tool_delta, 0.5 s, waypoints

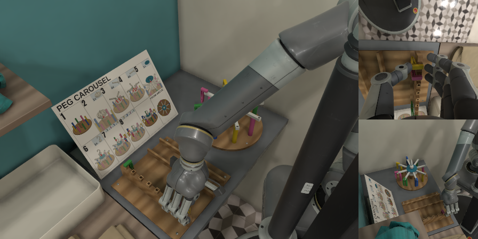R -12 762 404, -11 99 -13, -64 -17 -75, 30, tips 0 -27 176, 30 29 178, 0 26 179, -30 30 178. Base. Camera 847, -3 71 70, 100 4 0

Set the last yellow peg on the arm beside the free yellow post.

R500500501500500500482t500510497i500500500m500494502r500500500 B500500500
